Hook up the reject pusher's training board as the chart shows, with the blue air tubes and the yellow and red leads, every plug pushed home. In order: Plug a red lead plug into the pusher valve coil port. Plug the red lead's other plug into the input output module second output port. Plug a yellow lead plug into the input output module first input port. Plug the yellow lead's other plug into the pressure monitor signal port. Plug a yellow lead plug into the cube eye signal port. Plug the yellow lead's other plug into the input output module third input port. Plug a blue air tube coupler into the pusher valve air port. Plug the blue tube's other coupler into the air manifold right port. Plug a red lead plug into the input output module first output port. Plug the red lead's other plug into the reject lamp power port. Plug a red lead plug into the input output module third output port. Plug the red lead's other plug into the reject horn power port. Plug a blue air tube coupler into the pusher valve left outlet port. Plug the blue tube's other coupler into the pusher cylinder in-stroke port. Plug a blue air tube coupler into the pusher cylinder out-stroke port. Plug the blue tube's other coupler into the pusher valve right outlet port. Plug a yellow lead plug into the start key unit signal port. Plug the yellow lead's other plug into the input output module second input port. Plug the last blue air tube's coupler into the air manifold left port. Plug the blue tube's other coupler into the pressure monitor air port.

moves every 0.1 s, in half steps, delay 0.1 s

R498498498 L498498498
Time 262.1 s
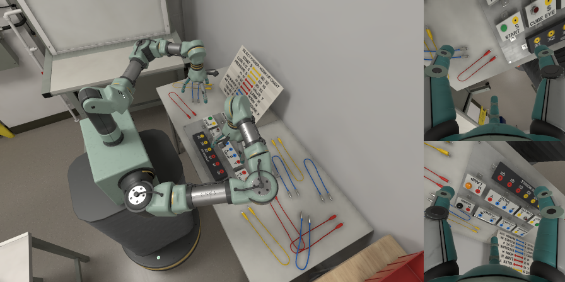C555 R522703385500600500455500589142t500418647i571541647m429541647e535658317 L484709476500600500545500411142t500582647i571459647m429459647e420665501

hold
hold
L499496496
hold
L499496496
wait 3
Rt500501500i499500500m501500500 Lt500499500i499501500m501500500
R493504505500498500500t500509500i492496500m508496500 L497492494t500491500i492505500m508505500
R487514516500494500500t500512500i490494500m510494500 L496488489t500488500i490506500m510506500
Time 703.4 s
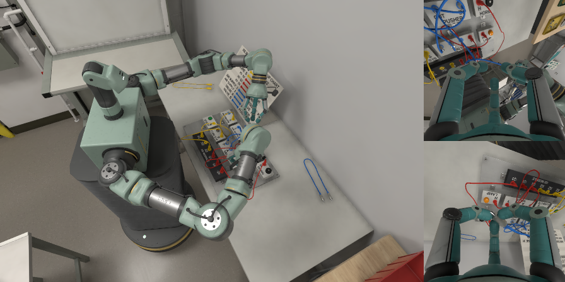C555 R530704361493599512485487598012t500487631i515507630m489506630e500660294 L544687409489575435573462443029t500522647i519489647m480489647e495671481

Rt501503498i490493493 L471488448414528470500
L468496441413522468500
L466506431417516467500
L461524413430510471500
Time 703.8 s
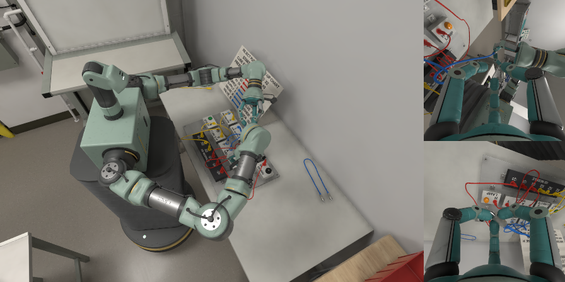C555 R530704361493599512485487598012t500488631i515507630m489506630e500661294 L540684399484539409555427459029t500522647i519489647m480489647e493693482

L461542401446506479500
L463560401465504488500
L471570414
L480570443493500497500
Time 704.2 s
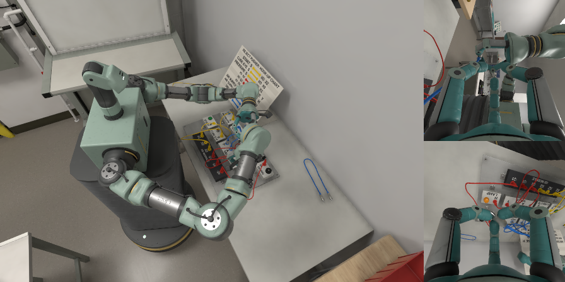C555 R530704361493599512485487598012t500488631i515507630m489506630e500660294 L534689384483508402543411485029t500522647i519489647m480489647e489716473

L489562471
L495542493
L498522500
hold
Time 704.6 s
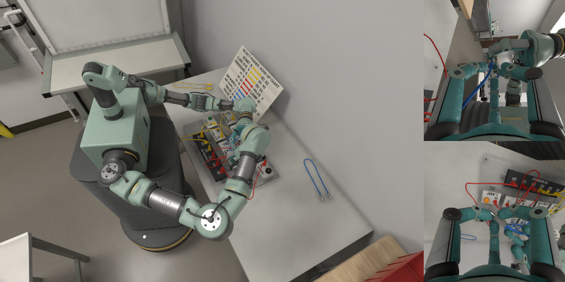C555 R530704361493599512485487598012t500488631i515507630m489506630e500660294 L532700377483505402542410488029t500522647i519489647m480489647e486723468

hold
hold
Ri490494493
hold
hold
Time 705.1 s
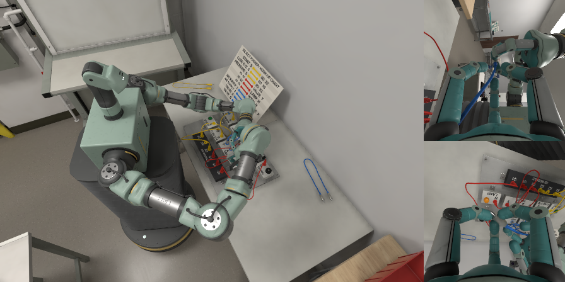C555 R530704361493599512485487598012t500488631i515507630m489506630e500660294 L532701377483505402542410488029t500522647i519489647m480489647e485724468

L494496489502498500500
L490496475504496499500
L487496458506496497500
L485498450506496497500e512508474
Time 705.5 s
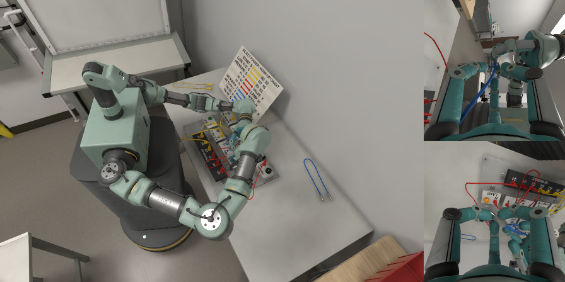C555 R530704361493599512485487598012t500488631i515507630m489506630e500660294 L532701376484506402542410487029t500522647i519489647m480489647e486724468

L488498453
L490500465
L495496481
hold
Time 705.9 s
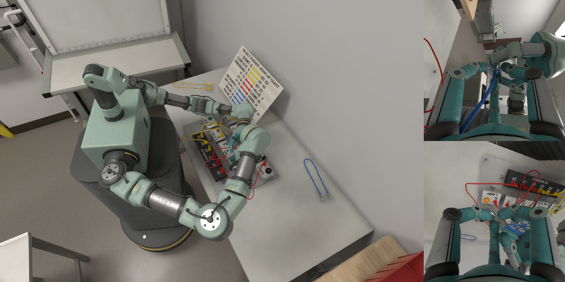C555 R530705361493599512485487598012t500488631i515507630m489506630e500661294 L530701368485509402541410486029t500522647i519489647m480489647e487725464

hold
Lt500496500i496502500m503502500
Lt500489500i491505500m509505500
Lt500493497i491505495m509505496
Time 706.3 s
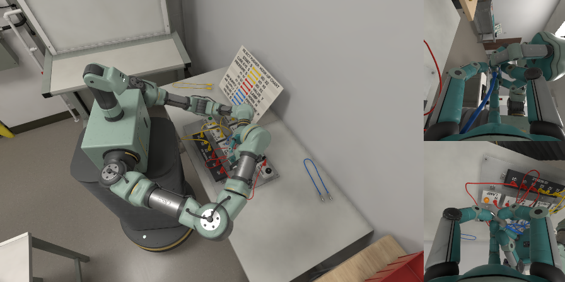C555 R530704361493599512485487598012t500488631i515507630m489506630e500661294 L530701367485509401541410486025t500520647i518490647m482490646e487725463

Lt500498500i497502500m502501500
Lt500499500i498501500m501501500
Lt500488495i486508493m514508493
Lt500478487i474515480m526515481
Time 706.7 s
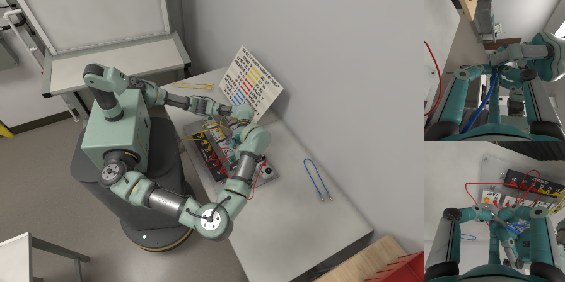C555 R530704361493599512485487598012t500488631i515507630m489506630e500661294 L530701367485509401541410486012t500514646i512493646m487493646e487725463

Lt500478487i473516479m526515480
Lt500479487i474516479
Lt500479487i474517479m526515480
Li474517478m527515479
Lt500478486i473517477m527515478
Lm528516478
Lt500477485i472518476m528516477
Li472519475m529516476
Rt500502499i495497497m502501500
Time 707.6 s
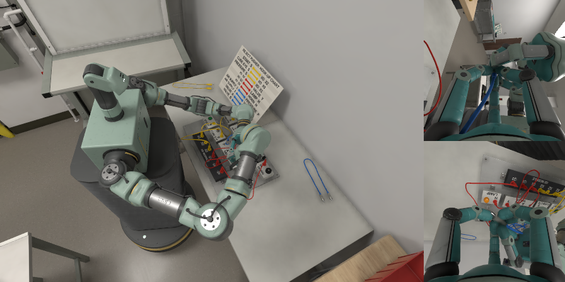C555 R530704361493599512485487598011t500488630i515508630m489506630e500661295 L530701367485509401541410486007t500511645i509493645m490494645e487725463

Rt500499500i499500500m501500500
Rt500498500i501500500m499501500
Rt500497500i502501499m497502500
Rt500496500i503501499m496503500
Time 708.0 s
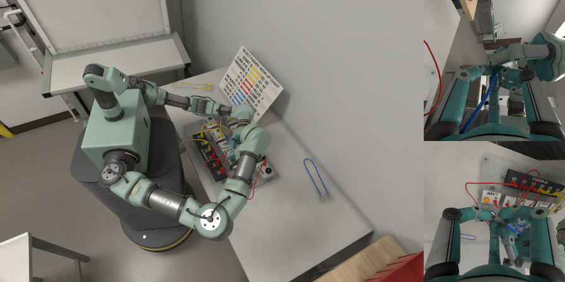C555 R530704361493599512485487598014t500487631i516509632m489506630e500661295 L530701367485509401541410486007t500511645i510494645m490493644e487725463

Rt500493501i504502500m494504501
Rt500493501i504502501m492505502
Rt500495501i501501501m492505503
Rt500498501i499500501m493504504 Li470517474m527518477
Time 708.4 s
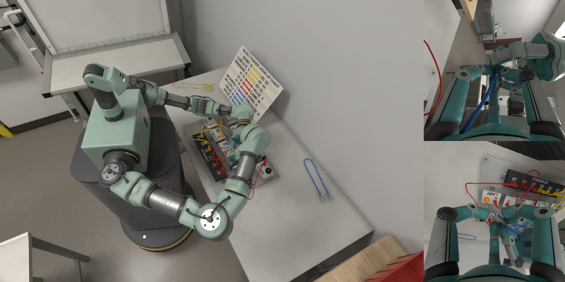C555 R530704361493599512485487598025t500480631i520511631m484509630e500661294 L530701367485509401541410486007t500511645i510494645m491493644e487725463

Rt500499501i499500501m495503504
R495500497m497503503 L497496507
R494500487 L499496516
R491500473m501501500 L502494534
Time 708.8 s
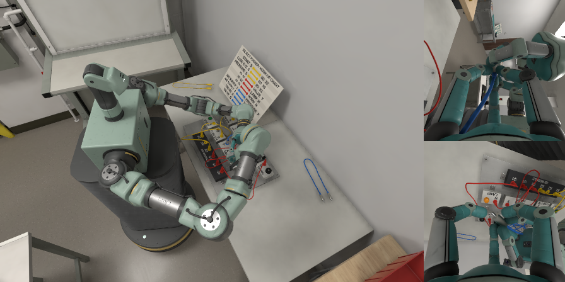C555 R530704361493599512485487598032t500477632i520511632m477513634e500661294 L530701367485509401541410486007t500511645i510494645m490493644e487725463

R491500459m503498499 L505492556
R488502455500488498500 L506486572509502490500
R487504458499472496500m503498499 L505482578520504474500
R484504464499452492500 L503478575533508456500
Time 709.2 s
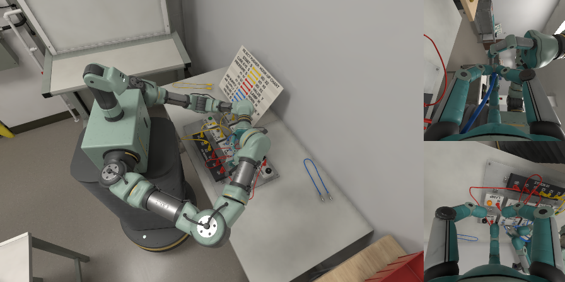C555 R529705355493599512484487598031t500477633i520511632m479512634e497662290 L531701374485510402540410485007t500511645i510494645m490493644e486724468

R484504468500438490500 L499476567545514442500
R483504472500428490500 L497478555552520434500
R484504476500422490500 L496482547555526432500
R484504478498418490500 L497488539558532433500
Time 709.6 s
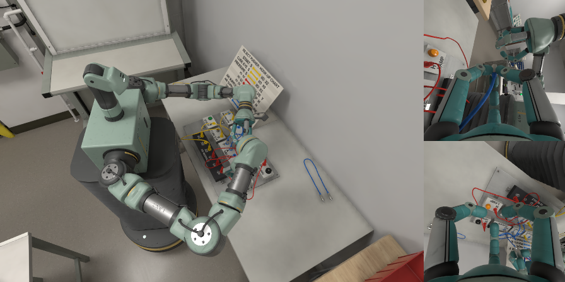C555 R527706349495599510454488588029t500477633i520511632m480511633e493661284 L532698386486535407511408463007t500511645i510494645m490493644e490709479

R484504480498418490500 L496492535560538437500
R485504482498416490500 L495496531561542441500
R485504482499414492500 L493500530560548445500
R485504484499412492500 L493506528560552449500
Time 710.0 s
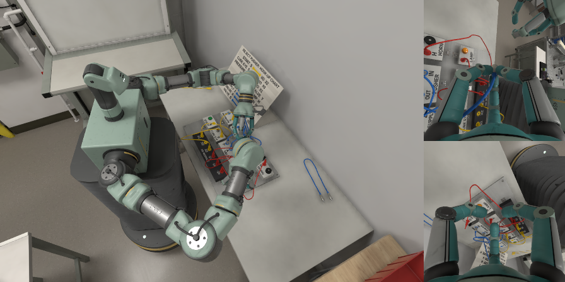C555 R525708346496600507419493558029t500477633i520511632m481511633e491659282 L532698393489568428469428437007t500511645i510494645m490493644e494688482

R485504484497410492500 L492512526561556453500
R483504485497410492500 L494520523562558459500
R483504485497408492500 L494530521561560465500
R485504486497406492500 L494548521560558472500
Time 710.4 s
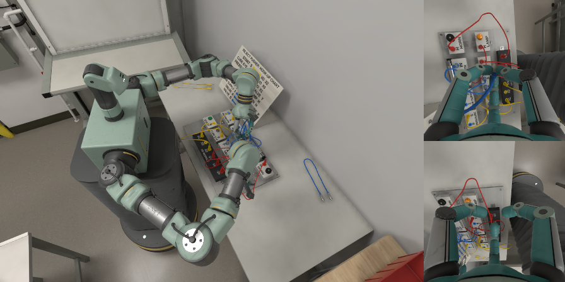C555 R523709343497600504401497510029t500477633i520511632m481511633e489657280 L531701398493591458434465434007t500511645i510494645m490493644e496669477

R485504486495404495500 L491566520557556478500
R486504488495410495500 L491590520546546486500e514496453
R486502490495422497500 L493612517533534492500e515536469
R489502494498442498500 L494622513520520497500
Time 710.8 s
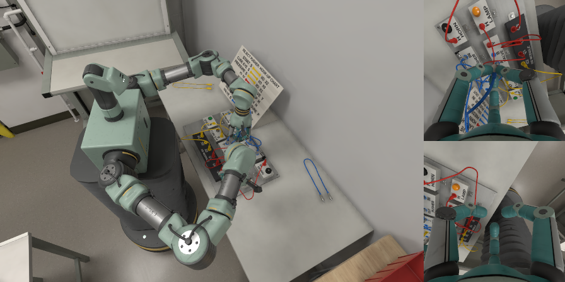C555 R520710340499600501409500458029t500477633i520511632m481511633e487655278 L531711402499600491412495453007t500511645i510494645m490494644e498660469

R493500497498462498500 L495618509
L497598505
R496496501500492500500 L496576503
R496496501500498500500 L496550503
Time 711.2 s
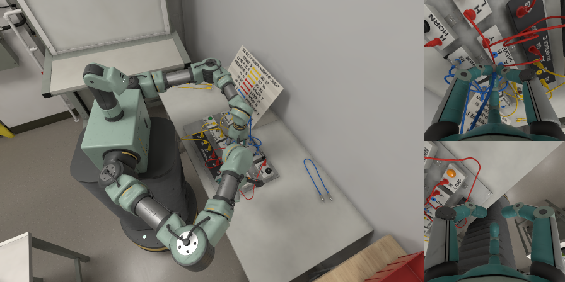C555 R520710339500600500424500435029t500477633i520511632m481511633e486654277 L530731404500600500408500461007t500511645i510494645m490493644e500670467

L496528503
Lt501477485i470516474m527519477
hold
hold
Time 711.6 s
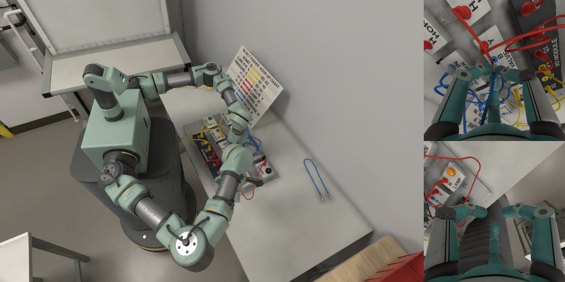C555 R519710339500600500425500434029t500477633i520511632m481511633e486654277 L530738404500600500408500460007t500511645i510494645m490494644e500675467

L498498500
hold
hold
L481502505498500498500
L467508510497500496500
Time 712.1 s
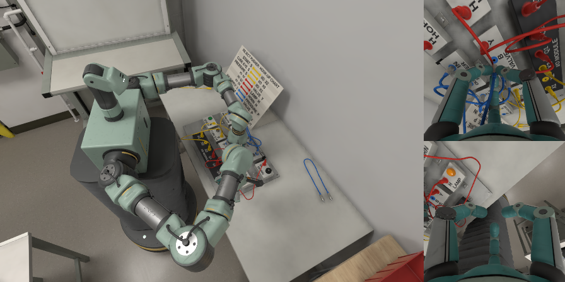C555 R519710339500600500425500434029t500477633i520511632m481511633e486654277 L530738404500600500408500460007t500511645i510494645m490494644e500675467

L467516512497500494500
L477522508t500476484i471517475m528517476
L492524503
L502524502
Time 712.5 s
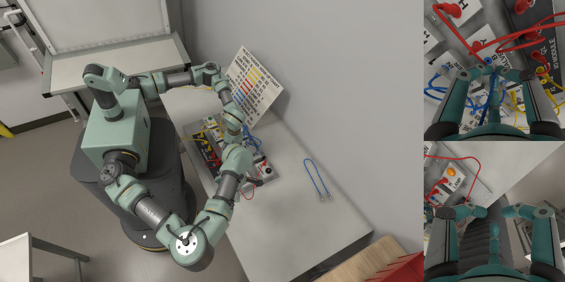C555 R519710339500600500425500434029t500477633i520511632m481511633e486654277 L526741405502600499408502460007t500511645i510494645m490493644e499677471

L514516498
L522508496
L528502495
L528500495498500498500
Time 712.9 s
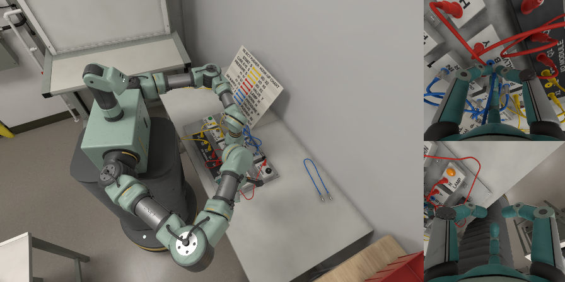C555 R519710339500600500425500434029t500477633i520511632m481511633e486654277 L529744404502600499408502460007t500511645i510494645m490493644e499679470

L524498496
L516498497
L500498500
L484498503
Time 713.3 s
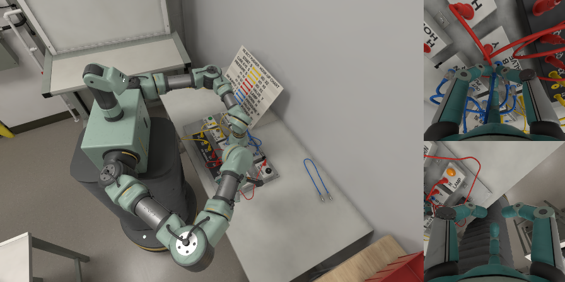C555 R519710339500600500425500434029t500477633i520511632m481511633e486654277 L533744403503600498408502460007t500511645i510494645m490493644e500679468

L481500505
L487502506
L493506505e500514500
L497508505e501516496
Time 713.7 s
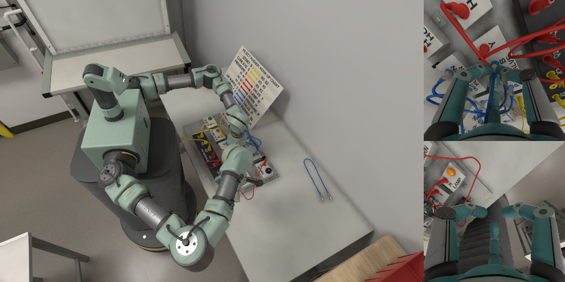C555 R519710339500600500425500434029t500477633i520511632m481511633e486654277 L531745404503600498408502461007t500511645i510494645m490493644e500679469

L498508502
L498508500
hold
hold
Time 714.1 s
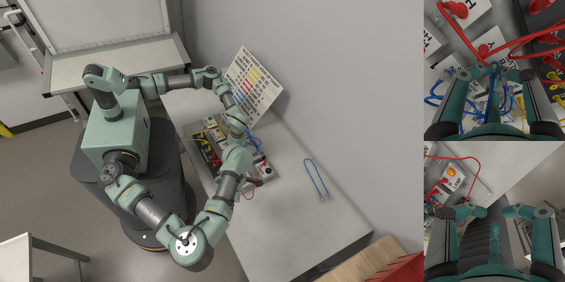C555 R519710339500600500425500434029t500477633i520511632m481511633e486654277 L530745404503600498408502460007t500511645i510494645m490493644e500681469

L498506502
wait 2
L498510502
L498514502
L498518502
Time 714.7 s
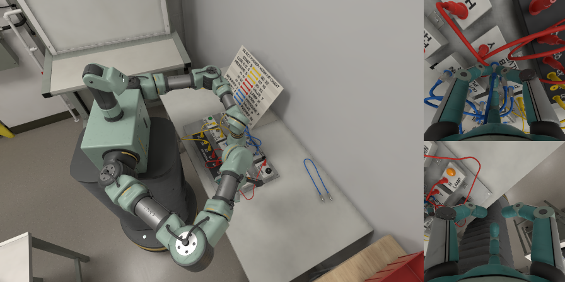C555 R519710339500600500425500434029t500477633i520511632m481511633e486654277 L531746404503600498408502460007t500511645i510494645m490493644e500681469

L498520502
L498524502
L498526502
hold
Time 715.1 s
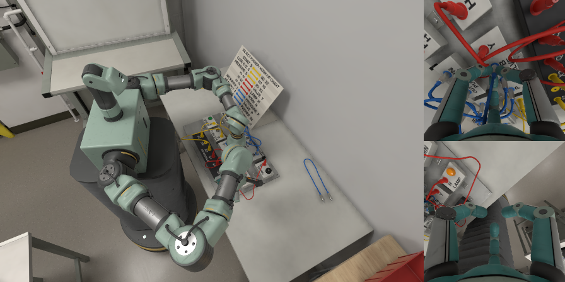C555 R519710339500600500425500434029t500477633i520511632m481511633e486654277 L531747403503600498408502461007t500511644i510494645m491493644e500682469

L497524505
hold
hold
L497510505
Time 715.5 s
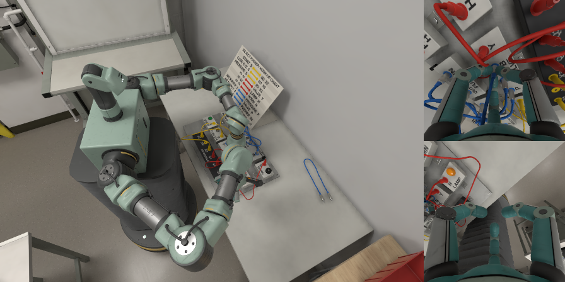C555 R519710339500600500425500434029t500477633i520511632m481511633e486654277 L531747403503600498408502460007t500511644i510494645m491493643e500682469

L497500505
L497494505
L497492505
R496496503 L496490503
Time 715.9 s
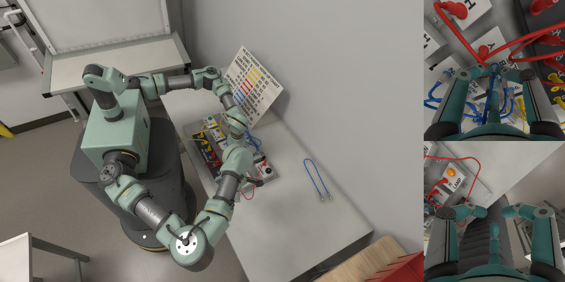C555 R520710339500600500425500434029t500477633i520511632m481511633e486654277 L531746404503600498408502461007t500511644i510495645m491493644e500681469

L496486503
L498480502
L498472502
L498464500
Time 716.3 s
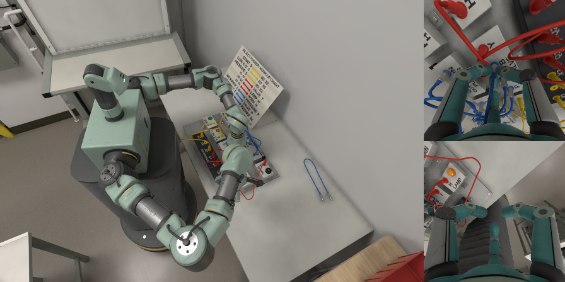C555 R520710339500600500425500434029t500477633i520511632m481511633e486654277 L531745404503600498408502460007t500511645i510494645m491493644e499681469

L496468501
L496474501
L498478502
L498486502
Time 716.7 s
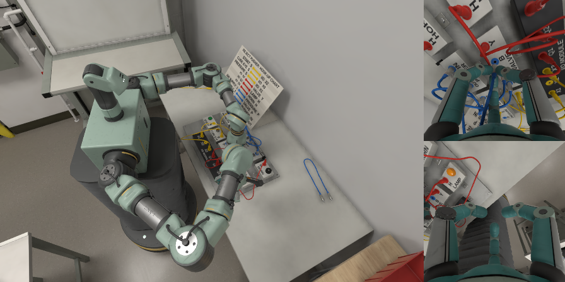C555 R519710339500600500425500434029t500477633i520511632m481511633e486654277 L530740404503600498408502460007t500511644i510494645m491493644e500677469

hold
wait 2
L491502510502500500500
L485506517502500498500
L485512519
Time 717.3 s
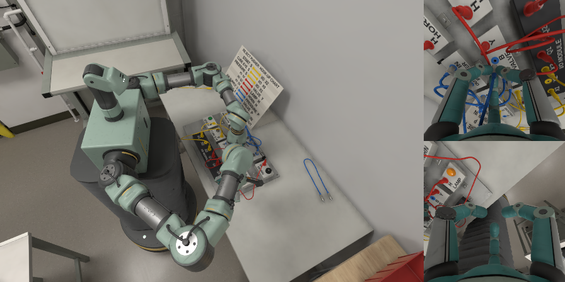C555 R519710339500600500425500434029t500477633i520511632m481511633e486654277 L530739404503600498408502460007t500511644i510494645m491493644e499676469

L488518514502500498500
L495522507
L498524500
L503516493
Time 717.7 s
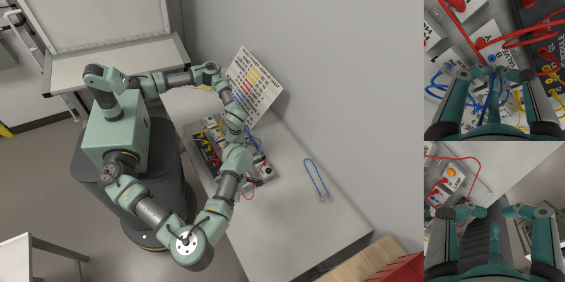C555 R519710339500600500425500434029t500477633i520511632m481511633e486654277 L529742406504600499408503460007t500511644i510494645m491493644e499677471

L508508488
L517502479
L521500470
L523498468
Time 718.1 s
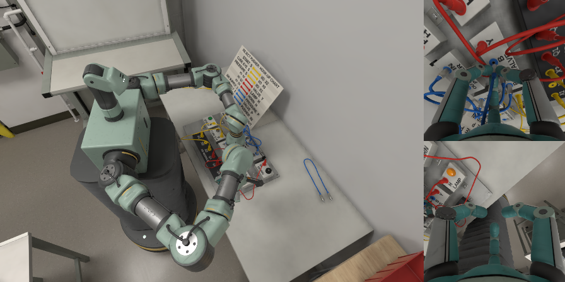C555 R519710339500600500425500434029t500477633i520511632m481511633e486654277 L530744405504600500408503460007t500511644i510494645m491493644e500679469

L521496470
L513496480
L505496493e504508485
L492494512e499508506
